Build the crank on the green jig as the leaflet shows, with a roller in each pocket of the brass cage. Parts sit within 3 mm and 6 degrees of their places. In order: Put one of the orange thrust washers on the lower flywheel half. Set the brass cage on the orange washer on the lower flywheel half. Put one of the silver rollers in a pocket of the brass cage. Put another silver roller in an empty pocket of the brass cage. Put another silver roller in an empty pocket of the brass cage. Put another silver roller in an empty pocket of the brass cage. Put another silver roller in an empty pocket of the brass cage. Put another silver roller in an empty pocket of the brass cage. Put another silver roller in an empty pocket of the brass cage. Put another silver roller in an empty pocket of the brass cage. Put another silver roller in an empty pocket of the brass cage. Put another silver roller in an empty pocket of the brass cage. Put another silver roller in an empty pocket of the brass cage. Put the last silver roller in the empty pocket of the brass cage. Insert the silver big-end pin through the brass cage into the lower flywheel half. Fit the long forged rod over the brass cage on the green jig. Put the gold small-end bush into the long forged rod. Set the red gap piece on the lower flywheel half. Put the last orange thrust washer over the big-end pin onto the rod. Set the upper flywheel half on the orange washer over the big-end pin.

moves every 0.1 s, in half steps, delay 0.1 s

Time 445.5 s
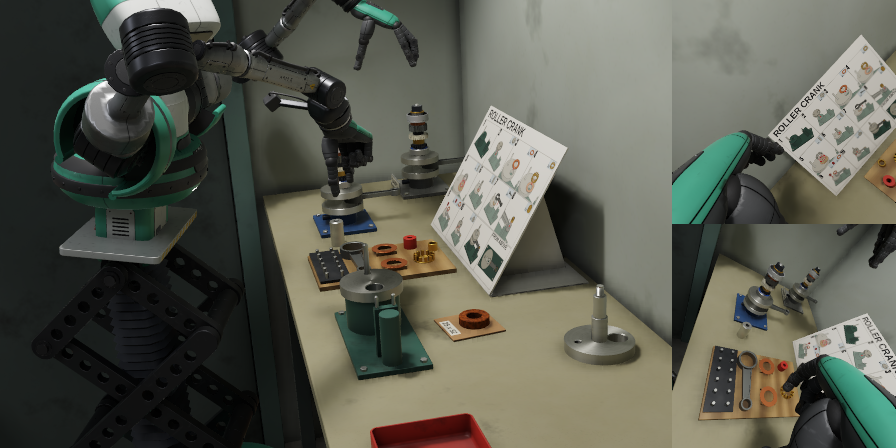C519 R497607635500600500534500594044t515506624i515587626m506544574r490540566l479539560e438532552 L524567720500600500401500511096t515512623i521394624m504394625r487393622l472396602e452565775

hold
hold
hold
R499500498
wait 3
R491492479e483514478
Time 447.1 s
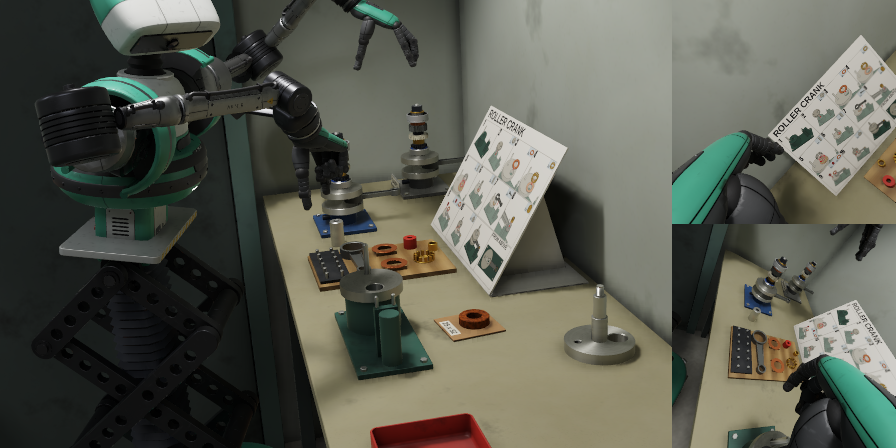C519 R484603602501600500540499591044t515506624i515587626m506544574r490540566l479539560e408558530 L524567719500600500401500511096t515512623i521394624m504394625r487393622l472396602e452565775

R459502402498504501500
R463506407498504501500
R466510417498504501500
R472514435497504502500
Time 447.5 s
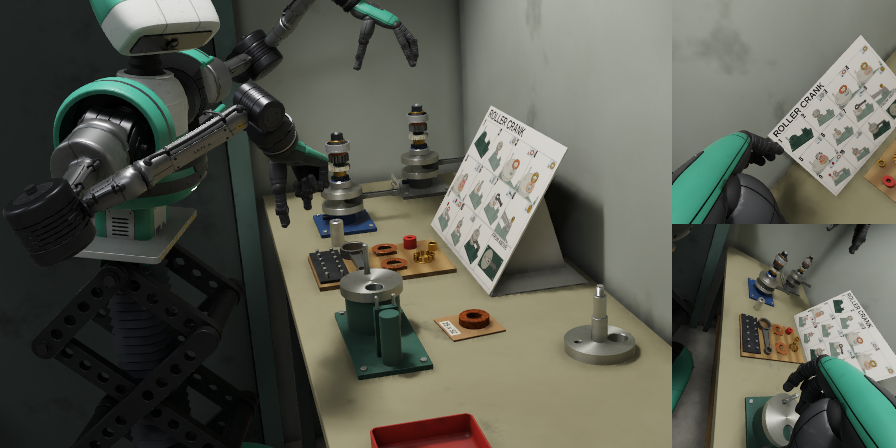C519 R476604584502600501544498590044t515506624i515587626m506544574r490540566l479539560e396588531 L524567719500600500401500511096t515512623i521394624m504394625r487393622l472396602e452565775

R481518456
R492512476
hold
hold
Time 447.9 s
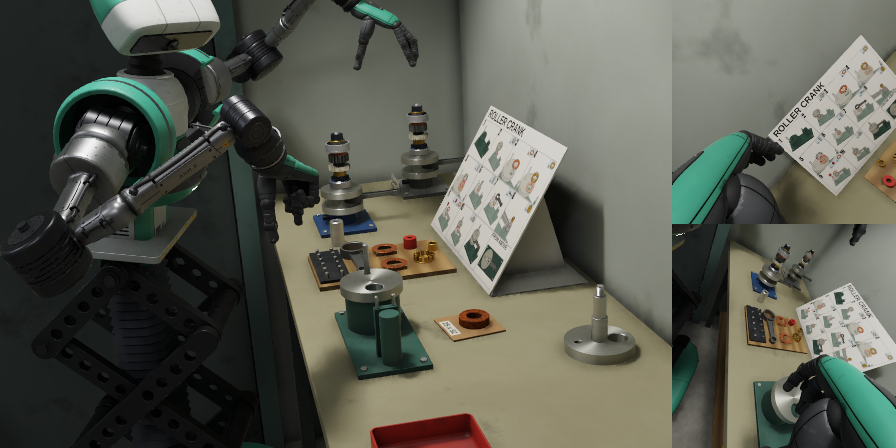C519 R473607578501600500544500590044t515506624i515587626m506544574r490540566l479539560e393595533 L524567719500600500401500511096t515512623i521394624m504394625r487393622l472396602e452565775

hold
hold
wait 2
R500498503
hold
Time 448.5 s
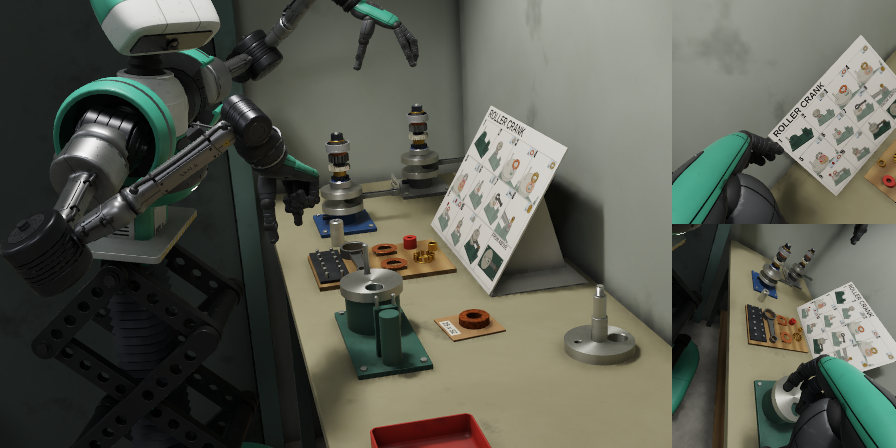C519 R473607578500600500544500590044t515506624i515587626m506544574r490540566l479539560e394594533 L524567719500600500401500511096t515512623i521394624m504394625r487393622l472396602e452565775

hold
hold
Re504510502
Re511524507
Re516536510
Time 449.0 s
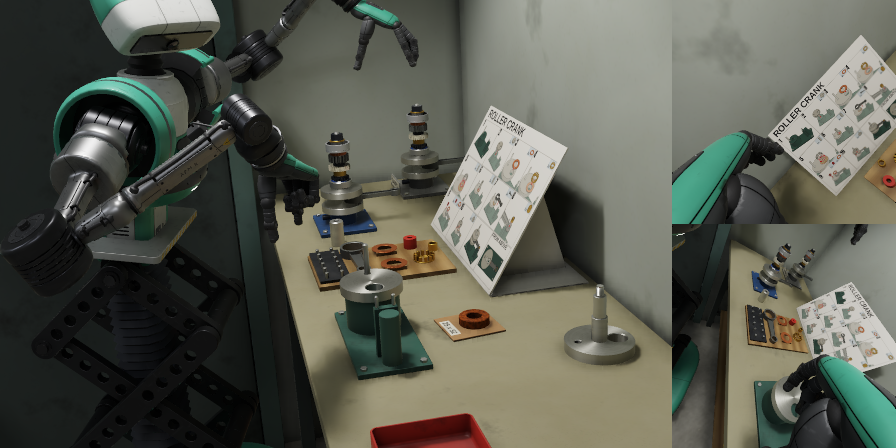C519 R473607578500600500544500590044t515506624i515587626m506544574r490540566l479539560e395596533 L524567719500600500401500511096t515512623i521394624m504394625r487393622l472396602e452565775

Re521540514
Re522542516
R507500515e523526510
R516506536500498500500
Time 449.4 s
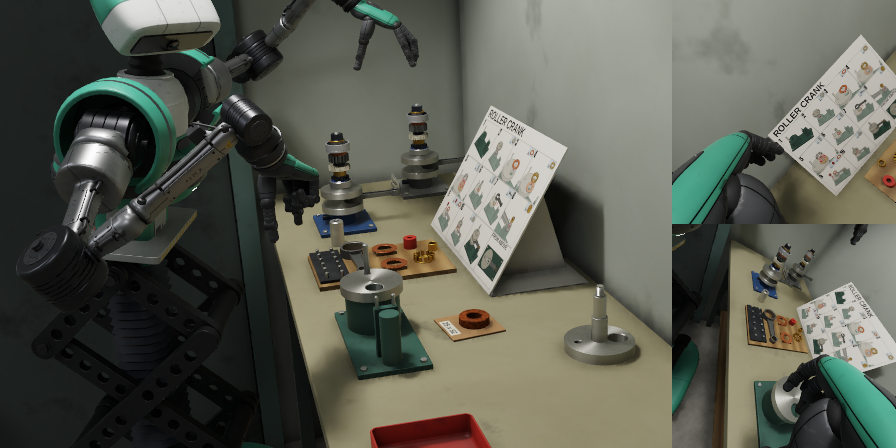C519 R473607578500600500544500590044t515506624i515587626m506544574r490540566l479539560e399604536 L524567719500600500401500511096t515512623i521394624m504394625r487393622l472396602e452565775

R524516560500494500500
R530524578500492500500e540470486
R535530590502490499500e554476491
R539534596502488499500e572500505
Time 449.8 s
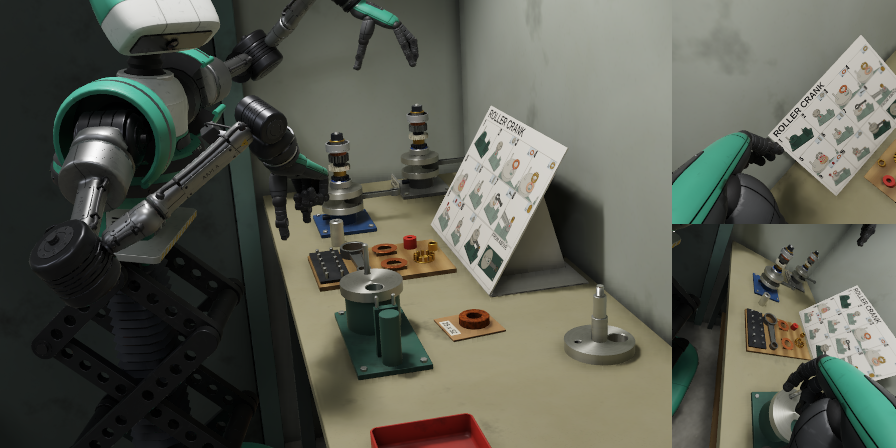C519 R478610591500600499541501591044t515506624i515587626m506544574r490540566l479539560e407598534 L524567719500600500401500511096t515512623i521394624m504394625r487393622l472396602e452565775

R541536598502488499500e585530525
R540536600503488498500e592554543
R540538600503488498500
R540538600502488499500
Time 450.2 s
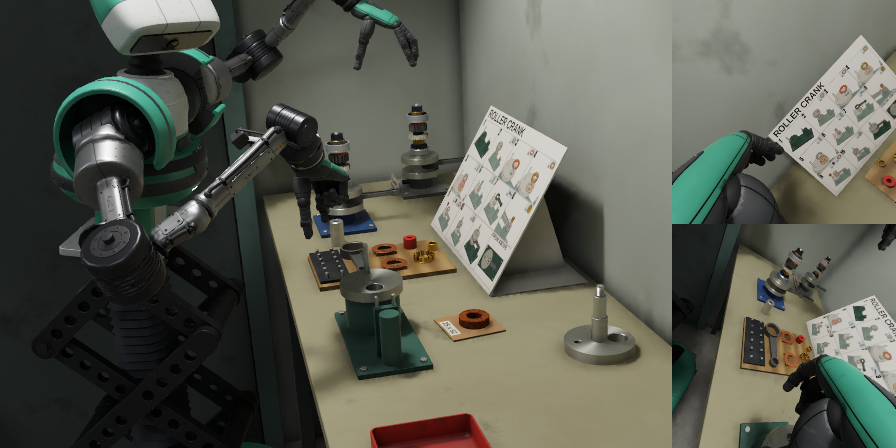C519 R486618610500600500533500595044t515506624i515587626m506544574r490540566l479539560e425606541 L524567719500600500401500511096t515512623i521394624m504394625r487393622l472396602e452565775

R539538599502488499500
R539540599502488499500
R539540599503488498500
R539540599503488498500
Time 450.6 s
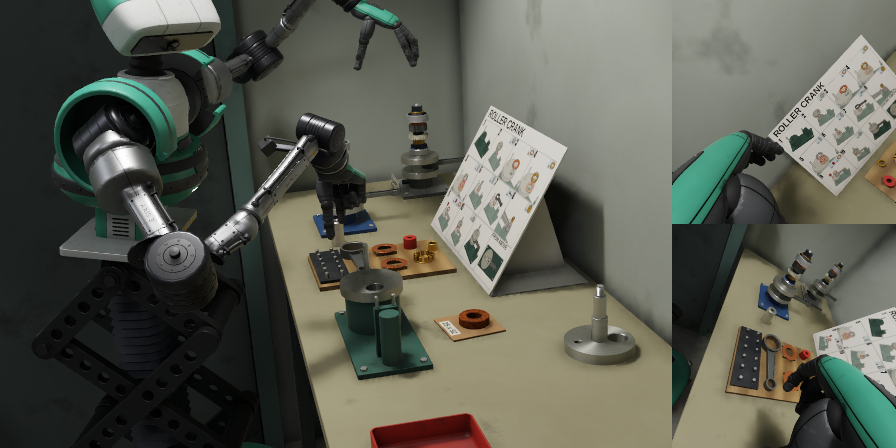C519 R495626630499600500524500597044t515506624i515587626m506544574r490540566l479539560e440614554 L524567719500600500401500511096t515512623i521394624m504394625r487393622l472396602e452565775

R538540597502488499500
R539542596502490499500
R541542598502490496500
R541544598503488498500
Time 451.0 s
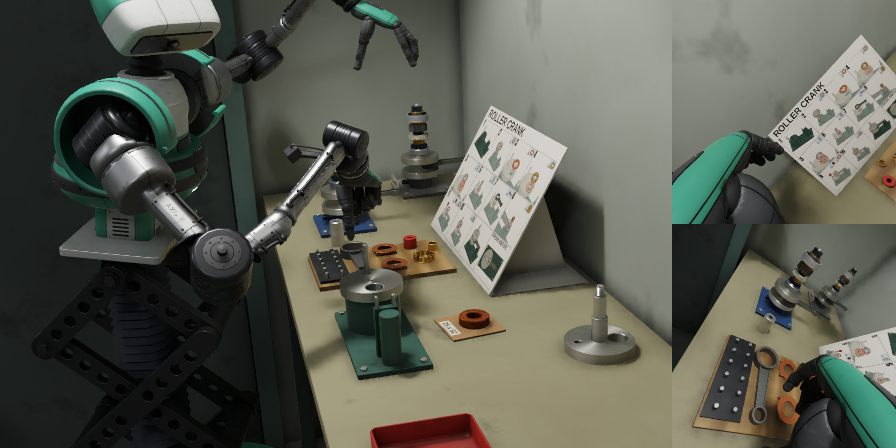C519 R503634649500600501516499599044t515506624i515587626m506544574r490540566l479539560e451617569 L524567719500600500401500511096t515512623i521394624m504394625r487393622l472396602e452565775

R538544597502488499500
R538544597502488499500
R536546591502490499500e533490575
R534544583502490499500
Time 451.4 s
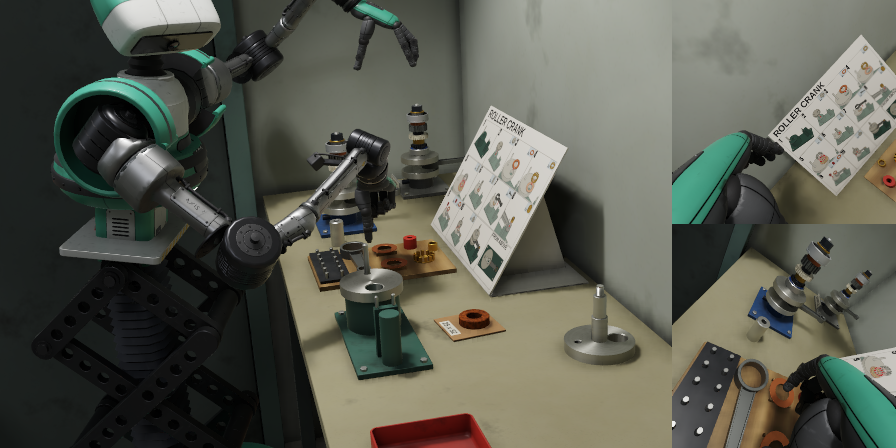C519 R510643669500600501508499600044t515506624i515587626m506544574r490540566l479539560e459617586 L524567719500600500401500511096t515512623i521394624m504394625r487393622l472396602e452565775

R528540565503492498500
R517534548
R510522525
R503510510
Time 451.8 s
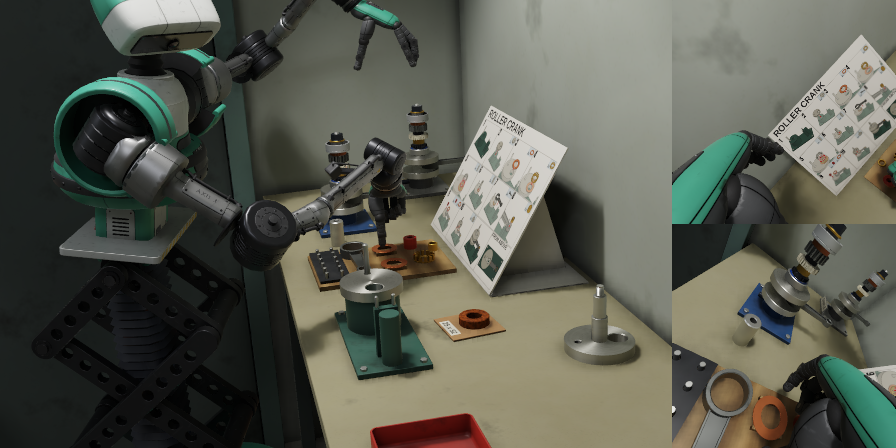C519 R515651681500600502503498600044t515506624i515587626m506544574r490540566l479539560e462616595 L524567720500600500401500511096t515512623i521394624m504394625r487393622l472396602e452565775

hold
R500500500
hold
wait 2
R500500500
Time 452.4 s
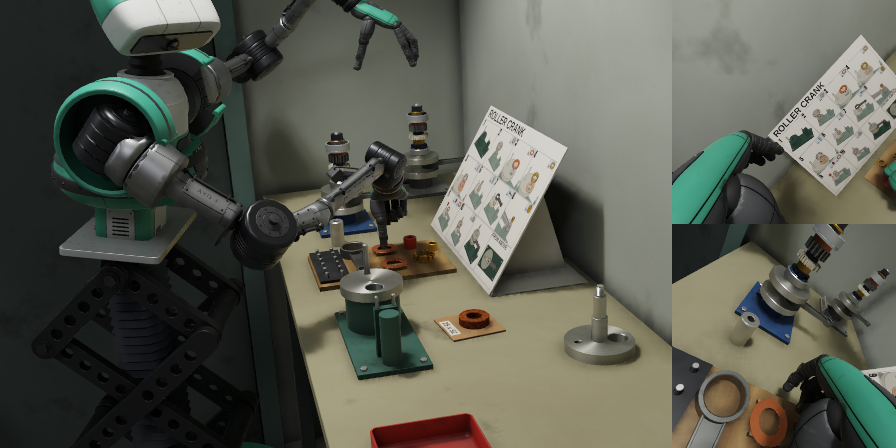C519 R516652681501600502503498600044t515506624i515587626m506544574r490540566l479539560e462616596 L524567720500600500401500511096t515512623i521394624m504394625r487393622l472396602e452565775

R502504499
R502508499
R500512497
R499512498
R499512498
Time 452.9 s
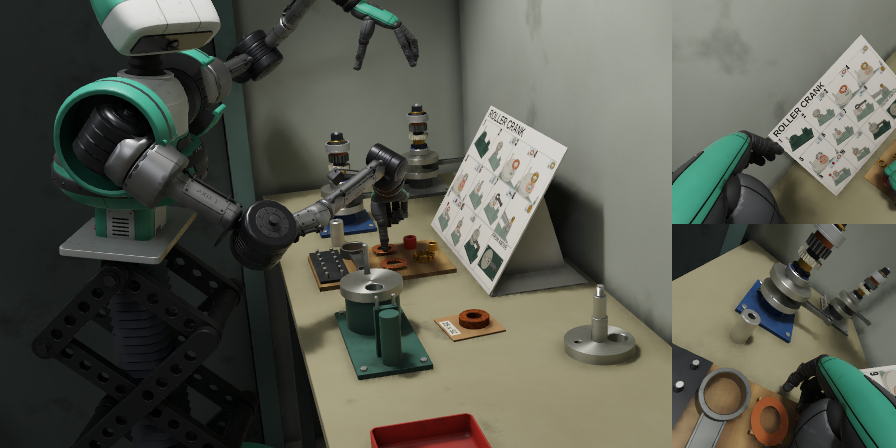C519 R516654681501600502503498600044t515506624i515587626m506544574r490540566l479539560e461617596 L524567720500600500401500511096t515512623i521394624m504394625r487393622l472396602e452565775

R500512500
R500512500
R500512500
R500512500
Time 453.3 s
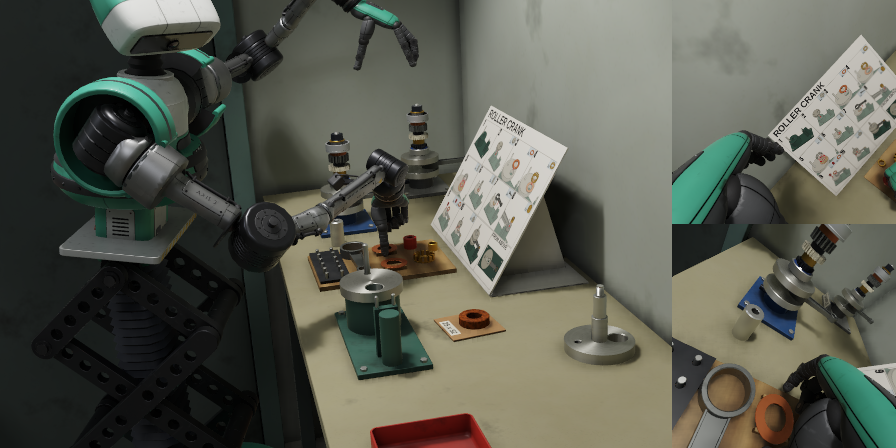C519 R516656681500600502503498600044t515506624i515587626m506544574r490540566l479539560e460617596 L524567720500600500401500511096t515512623i521394624m504394625r487393622l472396602e452565775

R500512500
R500500500
hold
hold
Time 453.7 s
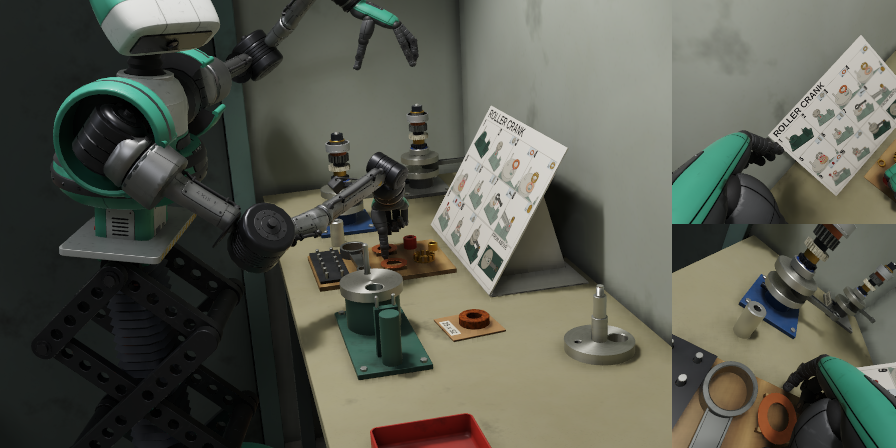C519 R516657681501600502503498600045t515506624i515587626m506544574r490540566l479539560e460618596 L524567719500600500401500511096t515512623i521394624m504394625r487393622l472396602e452565775

hold
hold
Rt499500501
Rt499503501
Rt500506501i500496500
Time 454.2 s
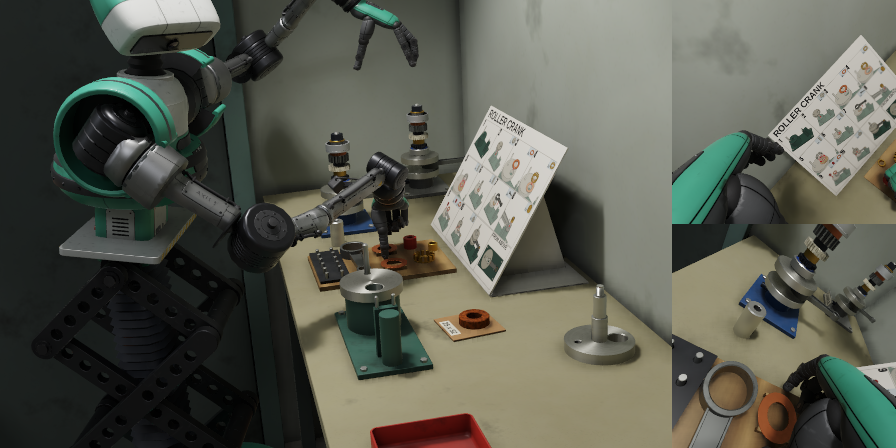C519 R516657681501600502503498600044t515506625i515587626m506544574r490540566l479539560e460618596 L524567720500600500401500511096t515512623i521394624m504394625r487393622l472396602e452565775

R500500500t500504500
R500500500500500500500t500503500i500496500
Ri500496500
Rt500503500i500495500
hold
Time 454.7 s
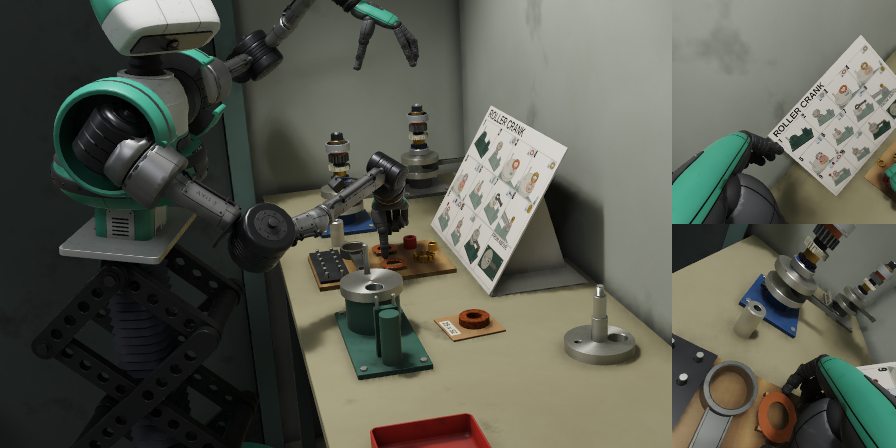C519 R516657681500600502504498600040t515508625i515582626m506544574r490540566l479539560e460617596 L524567719500600500401500511096t515512623i521394624m504394625r487393622l472396602e452565775

Ri500495500
Rt500503500i500495500
Ri500495500
Rt500504500i500495500
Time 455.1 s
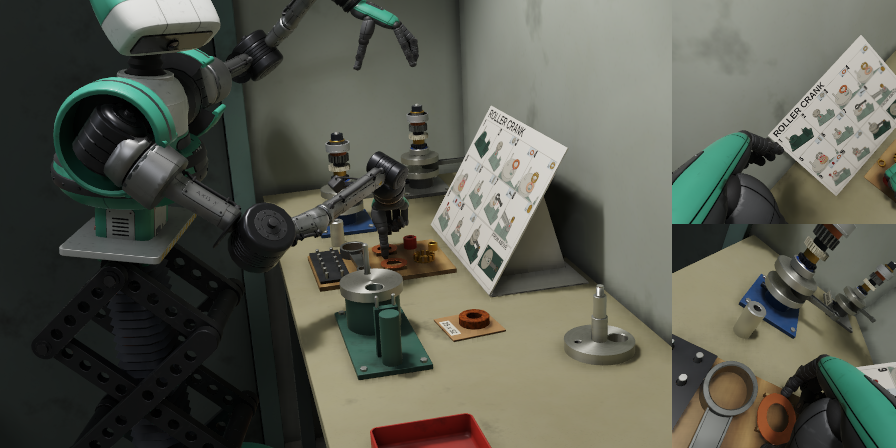C519 R516657681500600502504498600036t515509625i516576626m506544574r490540566l479539560e460617596 L524567719500600500401500511096t515512623i521394624m504394625r487393622l472396602e452565775

Ri500495500
Rt500501500i500498500
Rt500506500i500494499m500500498r500500498l500500498
Rt500507499i500493498m500500497r500500497
Rt500509499i500492498l501500497
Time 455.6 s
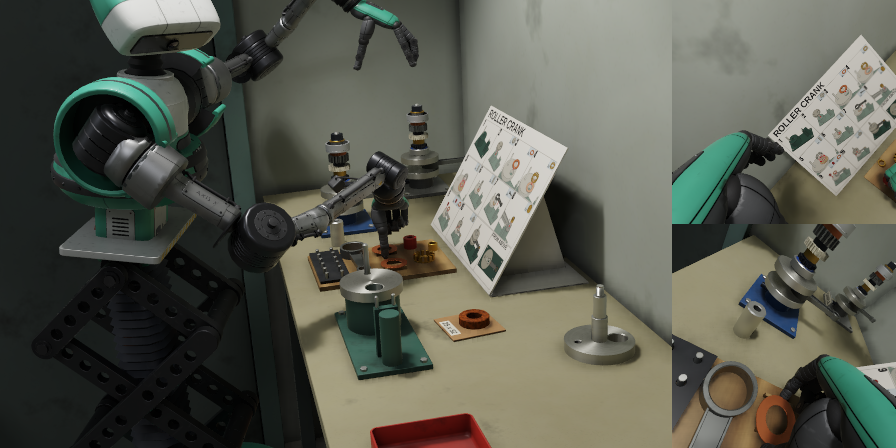C519 R516657681500600502504498600034t515509625i515573625m506544572r490540564l479539558e460617596 L524567720500600500401500511096t515512623i521394624m504394625r487393622l472396602e452565775

Rm500500497r500500497
Rm500500497r500500497l501501497
Ri501493499m500500497
Rm500500497r500500497l500500498
R500496500m500500497l500500498
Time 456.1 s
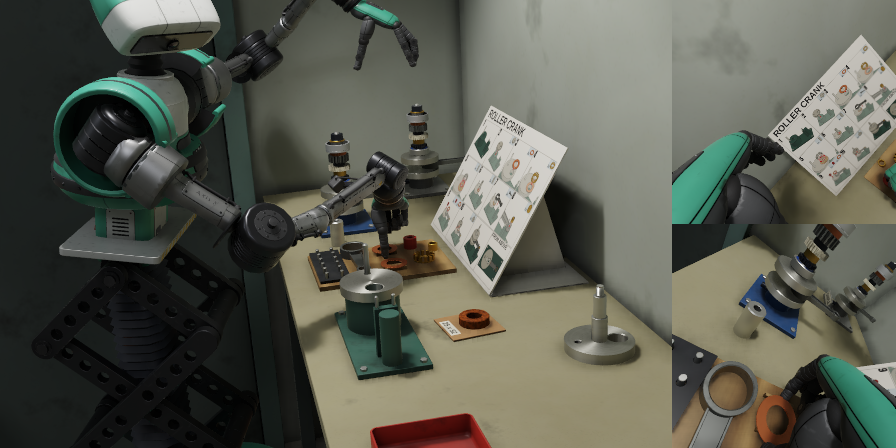C519 R516657681500600502503498600033t515510624i515573625m506544568r490540561l479540555e460618596 L524567719500600500401500511096t515512623i521394624m504394625r487393622l472396602e452565775

R499480498
R499460493500502500500m500500498r500501498
R498440478500506500500l500501499
R496430462500512500500
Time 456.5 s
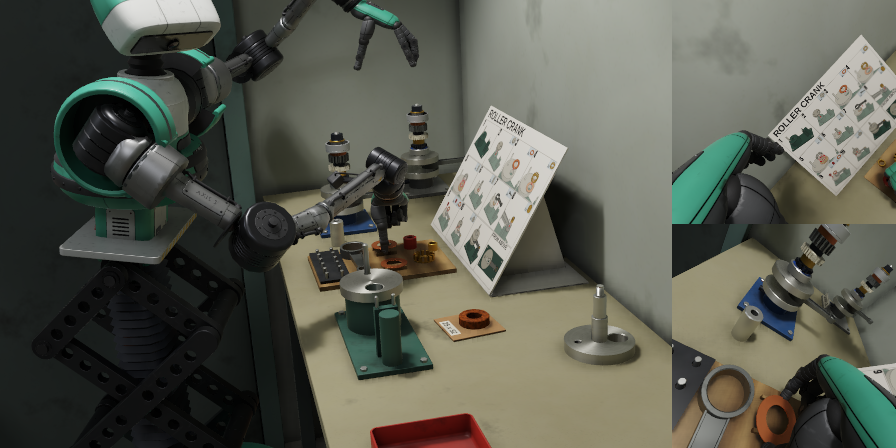C519 R516652680501600502505498600033t515510624i515573625m506544565r490541558l479540553e461616594 L524567720500600500401500511096t515512623i521394624m504394625r487393622l472396602e452565775

R494424441500518500500
R494426424500520500500r499502499
R492434412498520501500
R491442408500520503500
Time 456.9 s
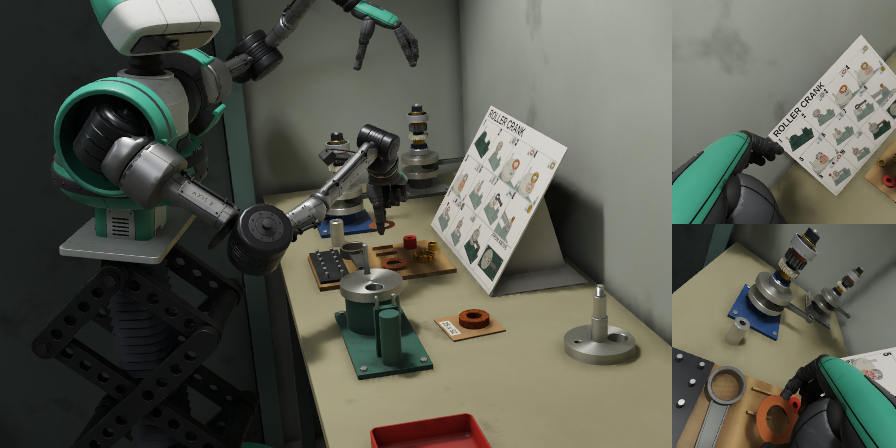C519 R515637668502600502517498599033t515510624i515573625m506544565r490542557l478541552e459614582 L524567720500600500401500511096t515512623i521394624m504394625r487393622l472396602e452565775

R492448405500520503500
R491454401498520501500
R491458398498520501500
R490462396500520500500
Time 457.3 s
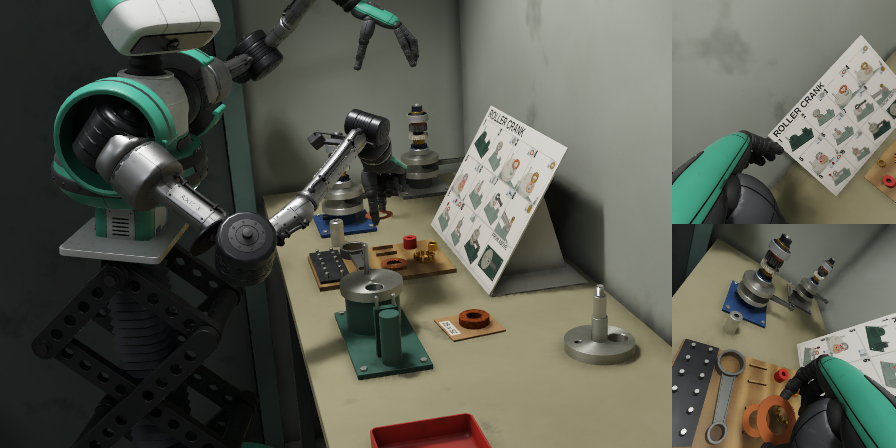C519 R513627648502600501531498595033t515510624i515573625m506544565r490543557l478541552e453613567 L524567720500600500401500511096t515512623i521394624m504394625r487393622l472396602e452565775

R492468395501520502500
R490474393500520503500
R492480392498520501500
R492486392498520501500
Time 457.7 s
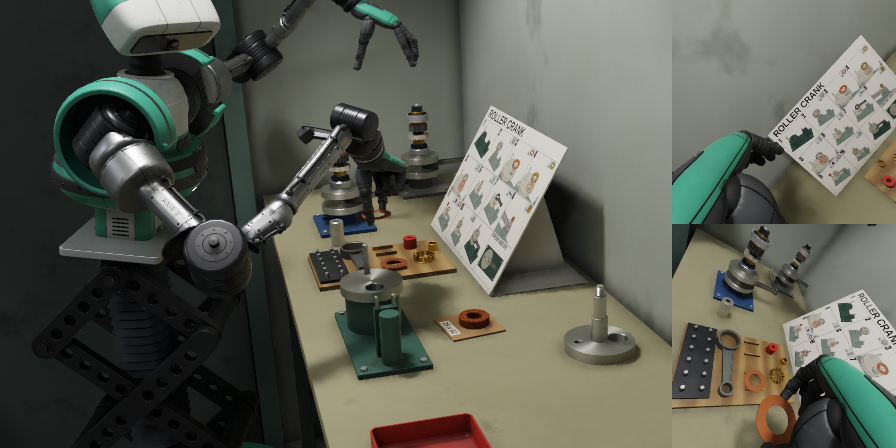C519 R511620627501600502544498590033t515510624i515573625m506544565r490543557l478541552e444610554 L524567719500600500401500511096t515512623i521394624m504394625r487393622l472396602e452565775

R492494392498520501500
R492502392498520501500
R492518395500520500500
R491534401501520502500
